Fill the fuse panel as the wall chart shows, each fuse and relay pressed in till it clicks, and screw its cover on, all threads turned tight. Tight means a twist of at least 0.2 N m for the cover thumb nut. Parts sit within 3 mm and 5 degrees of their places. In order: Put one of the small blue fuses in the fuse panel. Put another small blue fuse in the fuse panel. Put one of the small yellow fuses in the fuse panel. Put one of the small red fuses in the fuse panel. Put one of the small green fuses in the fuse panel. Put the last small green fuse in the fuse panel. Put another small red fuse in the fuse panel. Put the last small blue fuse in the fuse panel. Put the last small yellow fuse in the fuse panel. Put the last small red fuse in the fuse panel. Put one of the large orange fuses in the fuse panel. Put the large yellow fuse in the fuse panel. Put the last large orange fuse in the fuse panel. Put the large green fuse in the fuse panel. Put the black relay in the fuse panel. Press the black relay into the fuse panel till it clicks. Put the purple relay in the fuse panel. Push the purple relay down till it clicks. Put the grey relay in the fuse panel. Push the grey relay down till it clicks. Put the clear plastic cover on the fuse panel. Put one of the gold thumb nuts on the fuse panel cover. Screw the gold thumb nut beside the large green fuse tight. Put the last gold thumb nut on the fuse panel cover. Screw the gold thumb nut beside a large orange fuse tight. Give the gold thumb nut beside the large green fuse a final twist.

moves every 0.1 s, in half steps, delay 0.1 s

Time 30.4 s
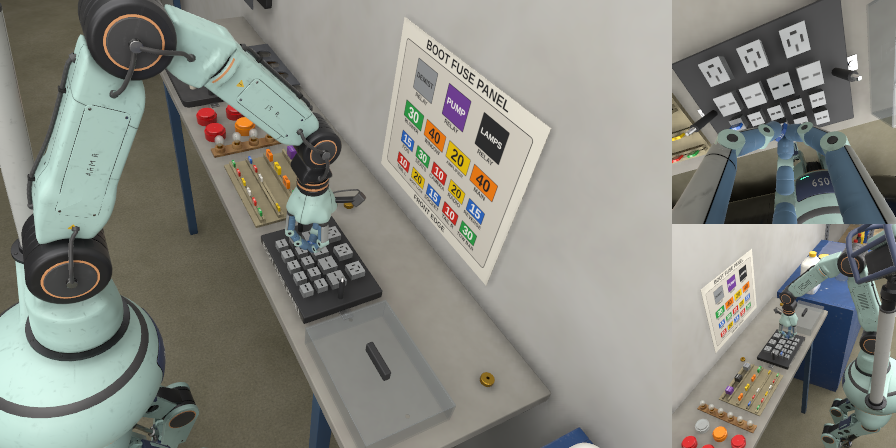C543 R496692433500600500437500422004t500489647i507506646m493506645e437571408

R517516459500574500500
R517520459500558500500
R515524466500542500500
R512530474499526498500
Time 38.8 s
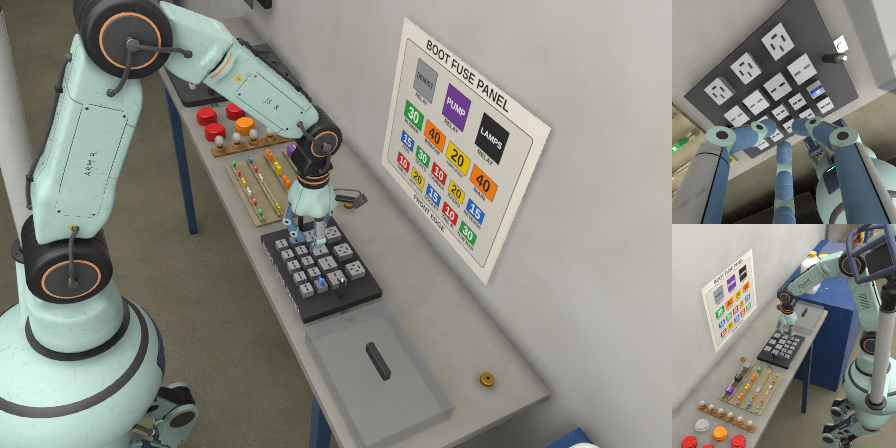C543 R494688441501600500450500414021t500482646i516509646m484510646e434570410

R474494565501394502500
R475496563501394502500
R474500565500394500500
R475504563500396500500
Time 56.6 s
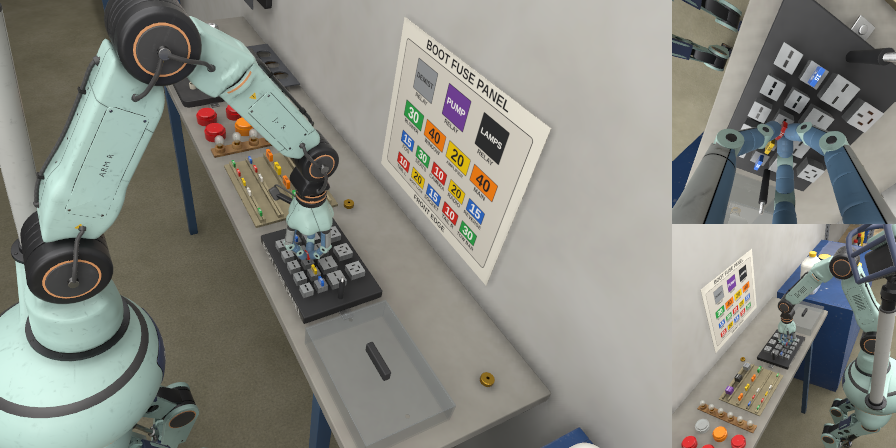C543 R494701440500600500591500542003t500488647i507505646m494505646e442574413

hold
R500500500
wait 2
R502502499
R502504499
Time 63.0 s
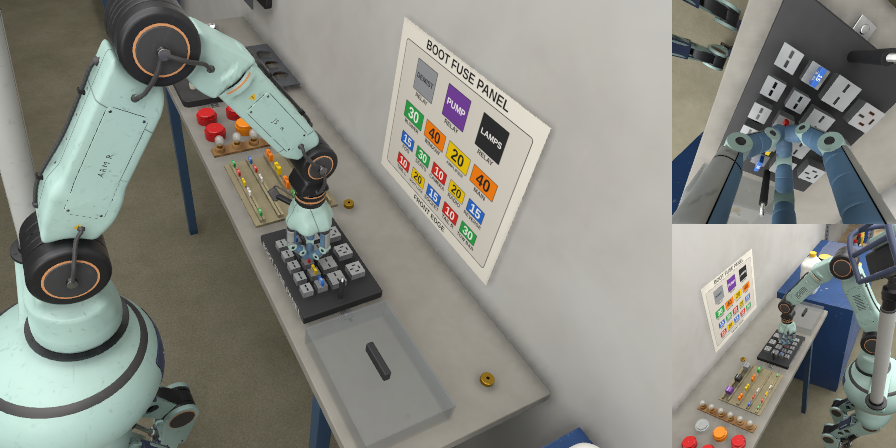C543 R494702440500600500591499542000t500496646i505503644m495503644e442575413

R500522500t500537467i461476453m540477453
R500512500t500527477i469481468m532481468
R500502500t500505493i490494491m510494491
R500498500t500488500i509504501m492505501
R500496500t500488501i511506502m489507502
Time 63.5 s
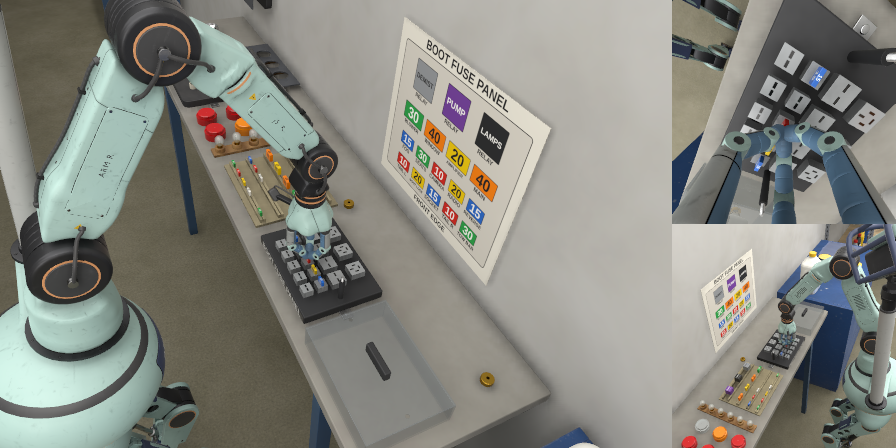C543 R494702440500600500591500542000t500493645i506503644m494503644e442575413

R500490500m491506503
R500482503
R492474512
R481472527
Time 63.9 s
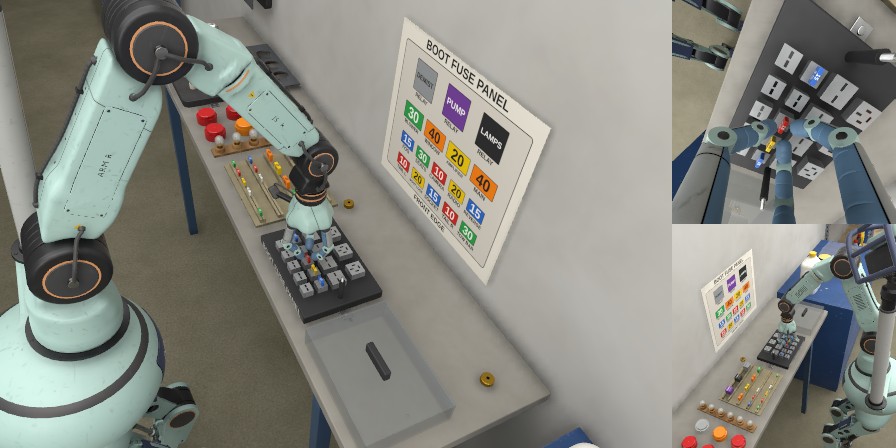C543 R494699440500600500591500542019t500482646i515508646m485509646e440573412

R463478553
R448486574
R440494586
R439502589
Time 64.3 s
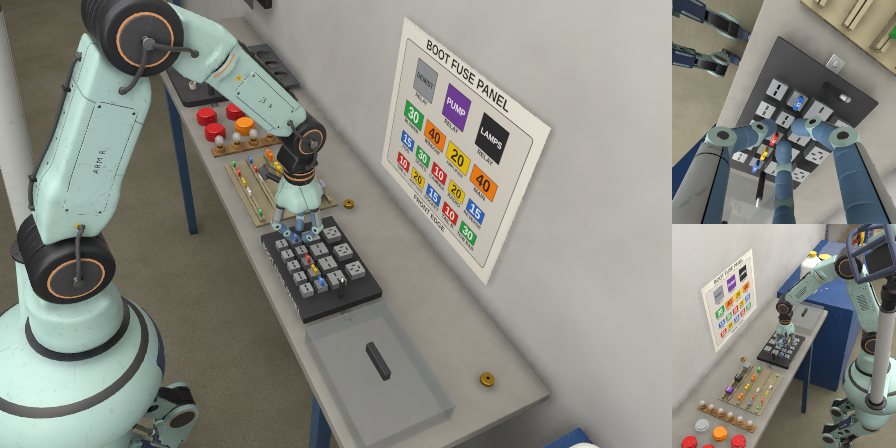C543 R485695453500600500591500542020t500482647i516509646m485509647e434572415

R439508589
R440514586
R446522578
R454530566
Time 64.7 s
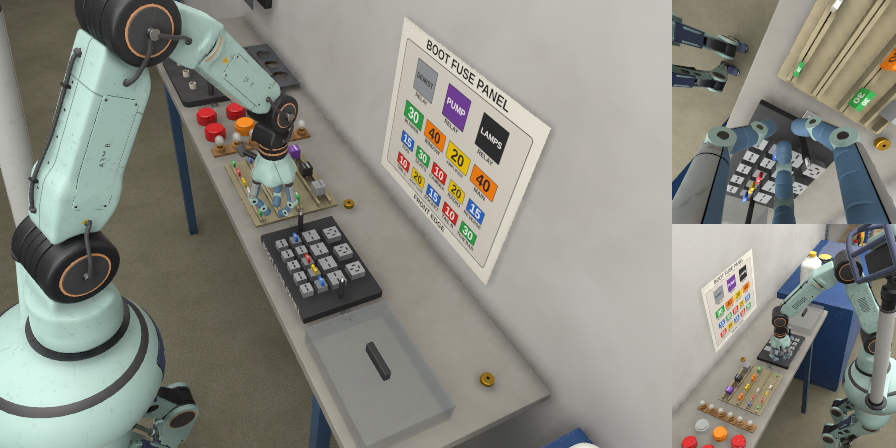C543 R471697471501600499591500542020t500482647i516509646m485509647e433574423

R470532545
R482530526
R494522511
R497514503
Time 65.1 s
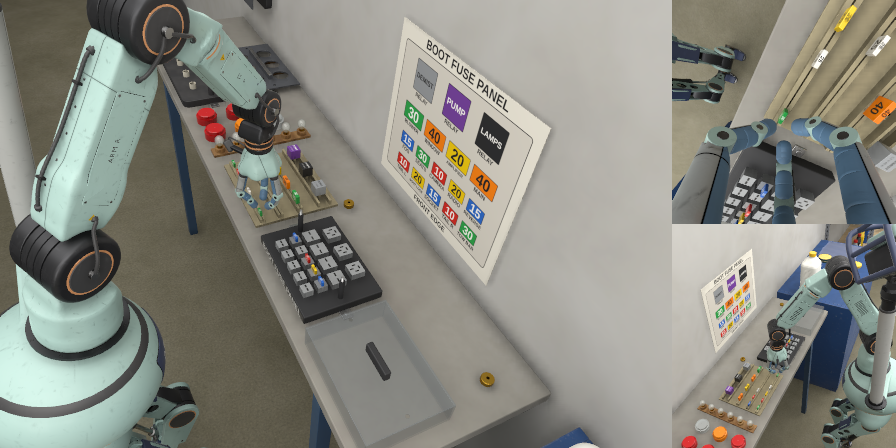C543 R465703480500600499591500542020t500482647i516509646m485509647e434577430

R500506500
hold
hold
hold
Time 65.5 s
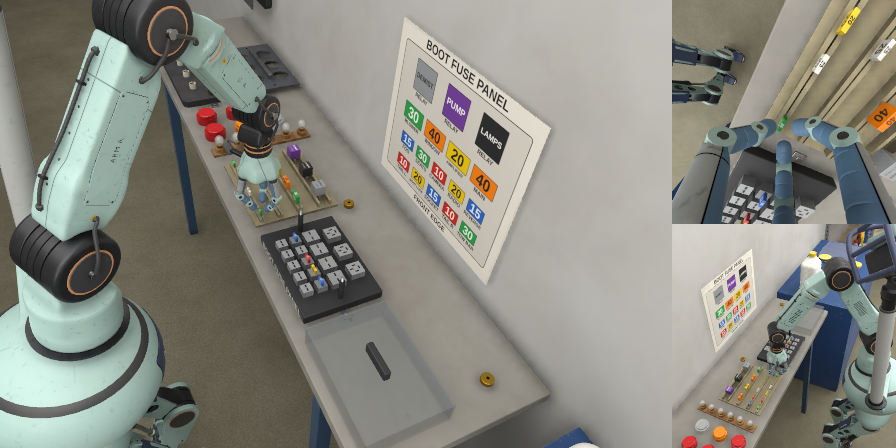C543 R465704480500600500591500542020t500482647i516509646m485509647e434577430

R500506500
R502514499
R502518499
R500516500
R500514500
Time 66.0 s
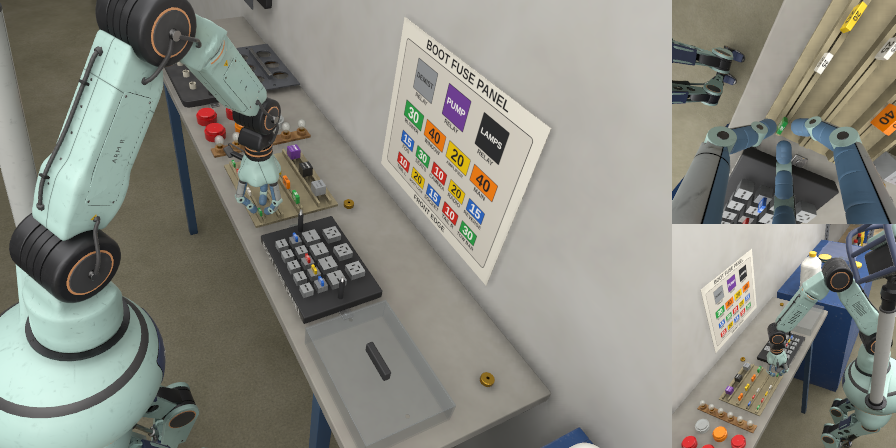C543 R465707480500600500591500542020t500482647i516509646m485509647e436579432

R500510500
hold
R500502500
hold
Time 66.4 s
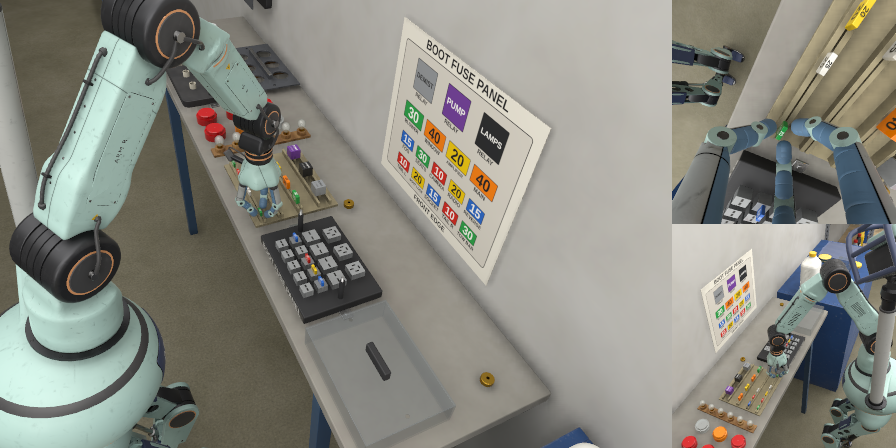C543 R465709480500600500591500542020t500482647i516509646m485509647e436579432

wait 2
Rt500505500i496498500m504498500
hold
Rt500505500m504497500
Rt500505500i496498500m504497500
Rt500505500i496498500m505497500
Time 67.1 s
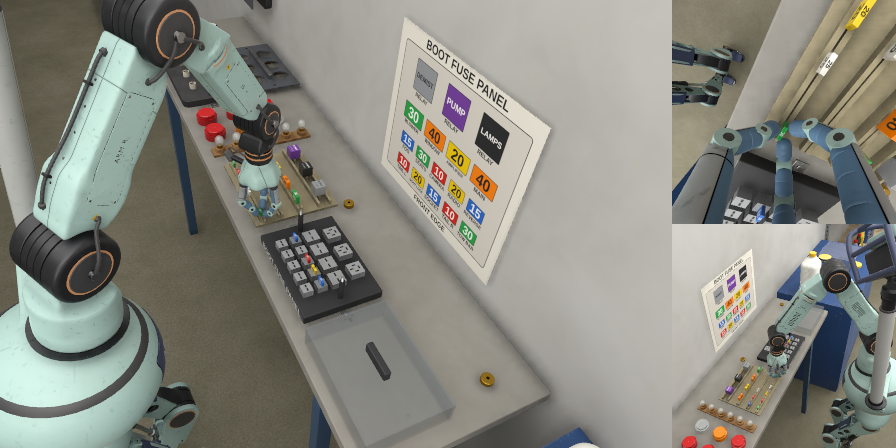C543 R465709480500600500591500542011t500487647i512507646m488507647e436579432

Rt500500499i498499501m501500500
Rt500504498i497498498m505497497
Rt500507496i494495495m508494494
R500498500t500508496
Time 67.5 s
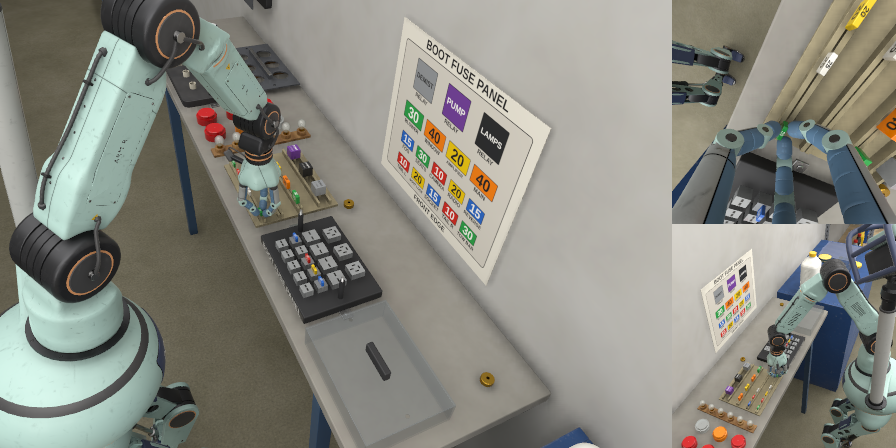C543 R465709480500600500591500542007t500488647i510506646m491506647e436579432

R499490498t500508496m506494496
R500476497i497496498m503495498
R505458493t500506497i499496499m502495499
R517446480t500506498i500497500m500496499
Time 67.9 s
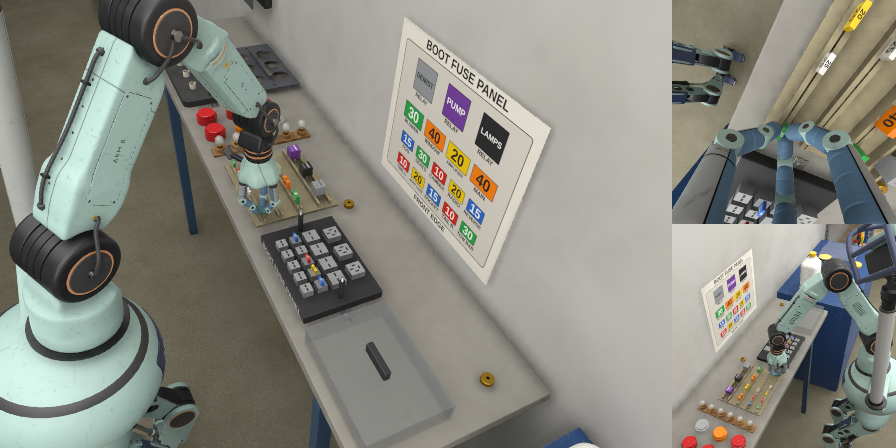C543 R465705479500600500591500542004t500488646i508506645m493506645e434577429

R533440458
R546448440t500507497m500495499
R555462426t500506497i497497498m504496498
R560484419i496497497m505496497
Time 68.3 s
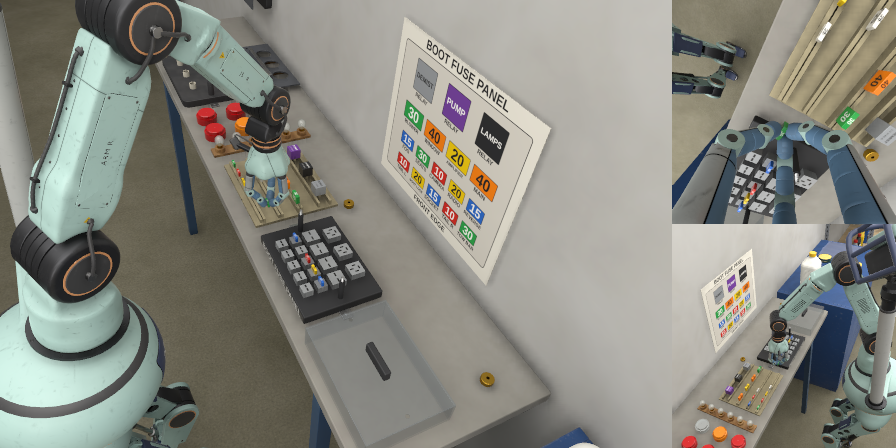C543 R473694469500600501591500542005t500488647i508506645m493506646e432572419

R561502418t500507496i495496497m506495496
R559514425t500508496
R552524434
R538530452
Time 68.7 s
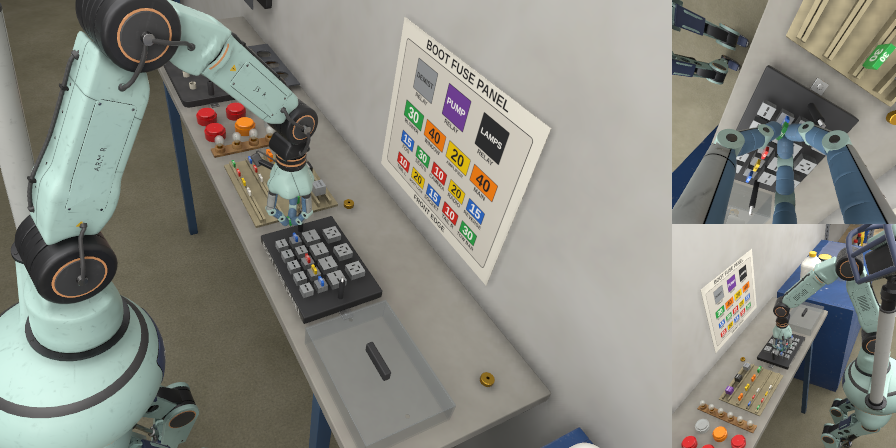C543 R487694453500600501591500542004t500489647i507506645m494506645e437572414

R520532475t500506497i497496498m503496498
R508528491i498497498
R503520497t500505498i498497499
hold
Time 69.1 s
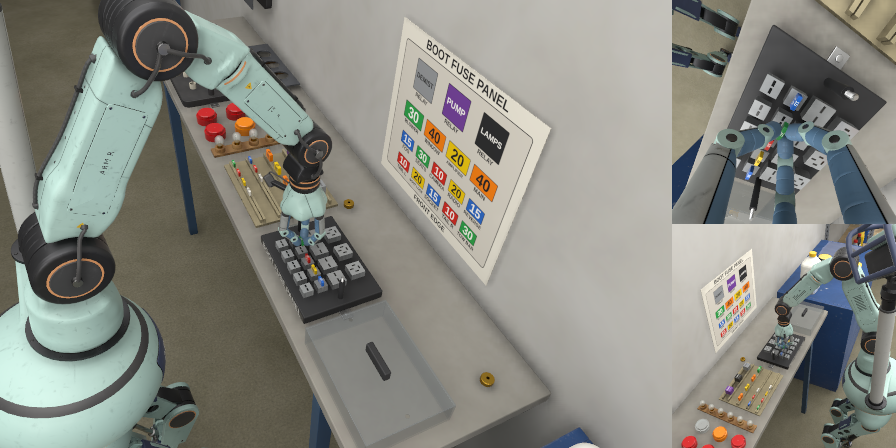C543 R491701448500600500591500542004t500488647i508506645m493506645e441575415

R500502500
hold
hold
R499502498t500511494i492494494m509493494
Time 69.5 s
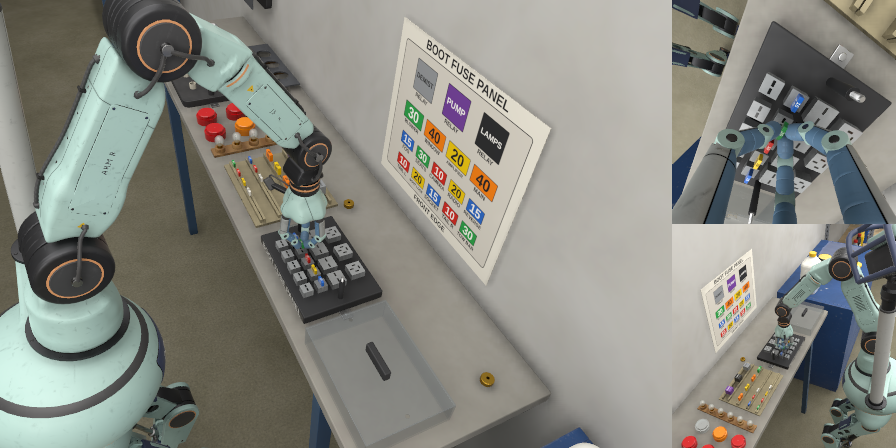C543 R491701448500600500591500542004t500488647i508506645m493506645e441575415

R499504498t500518490i484489488m517488487
R499506498t500521487i479487484m521486483
R497506500
R498506501
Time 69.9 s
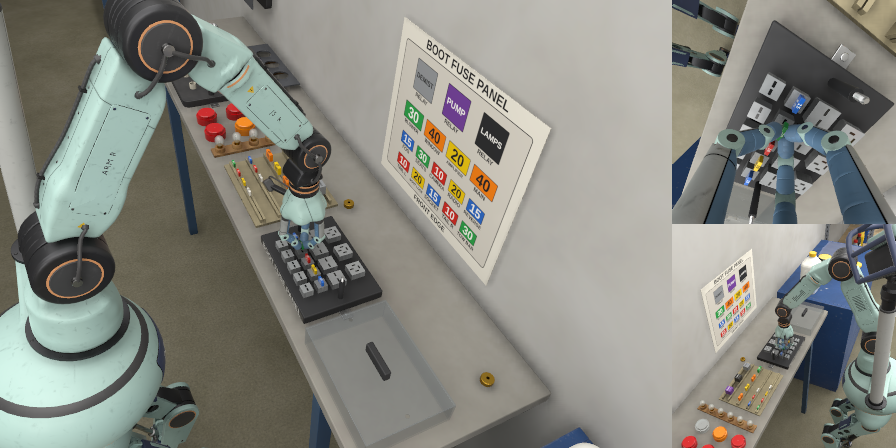C543 R490702447500600500591500542001t500490646i506505644m495505644e442575416

R500504500i481487485
R500506500
R500510500t500523486i478485482m523484480
R500512500t500525483i475484478m526483476
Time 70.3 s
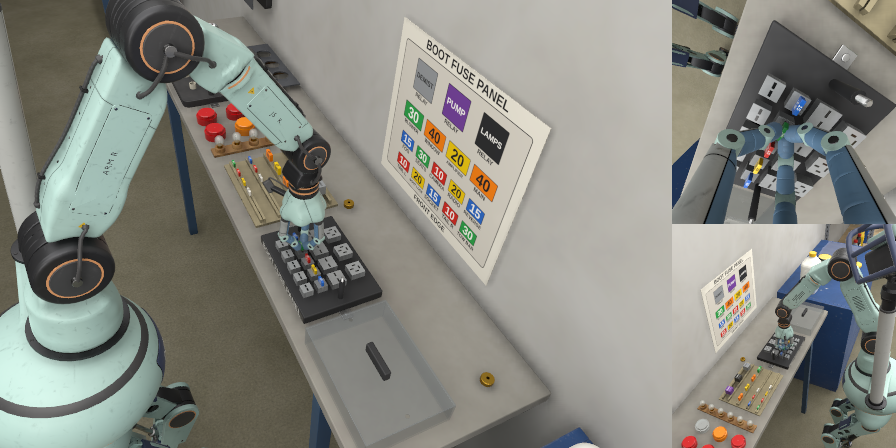C543 R490703447500600500591500542001t500490646i506505644m495505644e442575416

R500514500t500527481i473482474m528481473
R500516500
R500518500i473482475
R500518500t500526482
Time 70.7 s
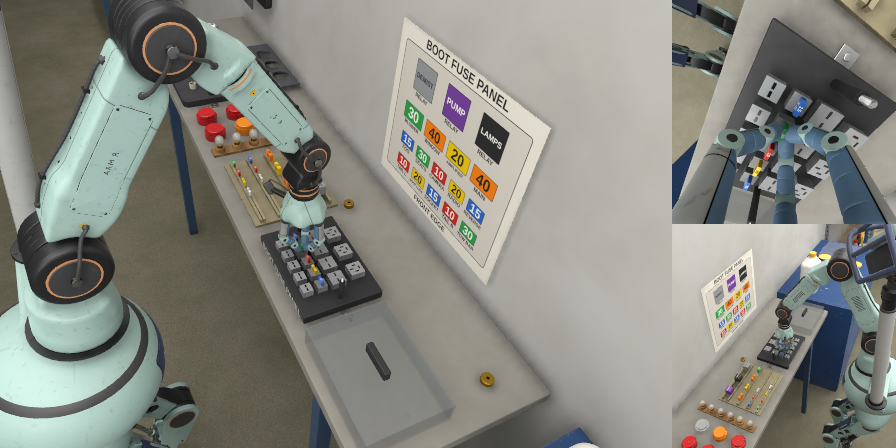C543 R490704447500600500591500542000t500491645i505506643m495506644e443576416

hold
R500514500
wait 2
R500508500t500514492i485490489m516489488
R500502500t500499500i499500500m501500500
R500500500t500498500i502501500m498501500
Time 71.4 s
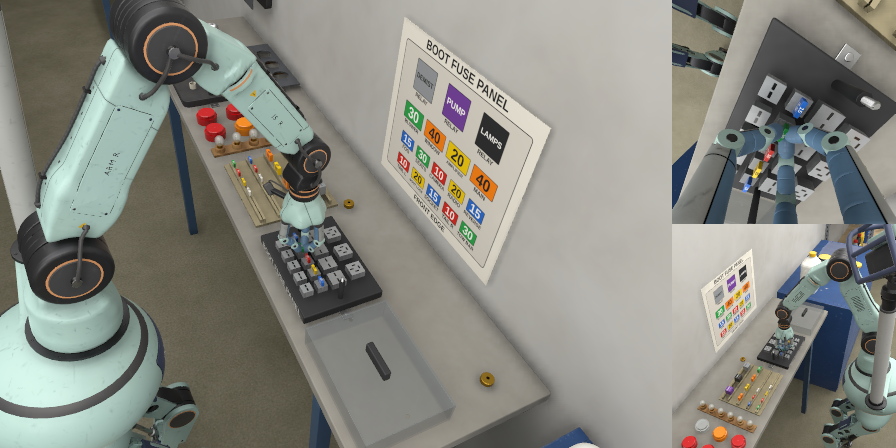C543 R490704447500600500591500542002t500490645i506506644m495506644e443576416

R498498501t500497500i503502500m497502500
R498492501t500497499m497501499
R500484500
R500480500t500499500i501500500
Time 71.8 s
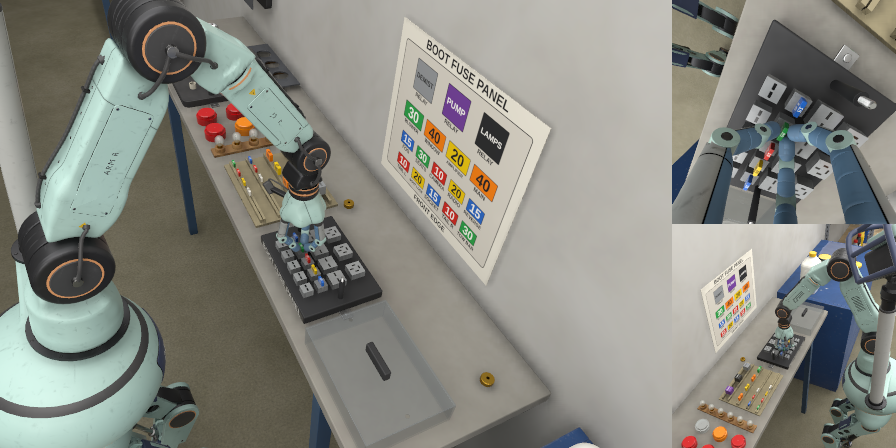C543 R490703447500600500591500542009t500486645i509508644m492508644e442575416

R500482500t500498501i503500501m496501501
R498488501t500497502i505501502m495501502
R498492501t500497501i505501502m495501502
Ri504501502m496500502
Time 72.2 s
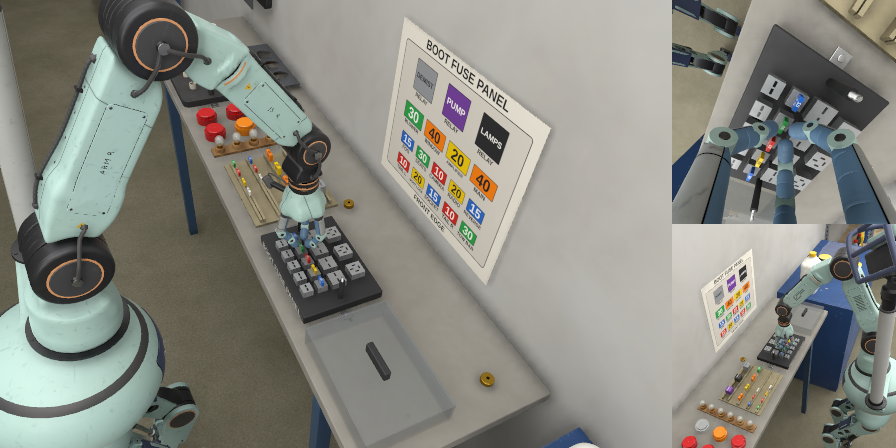C543 R490700448500600500591500542016t500483646i513509646m487509646e440574415

Ri503500501
Rt500499500
hold
Rt500504500i496497500m504497500
hold
Ri496498500m505497500
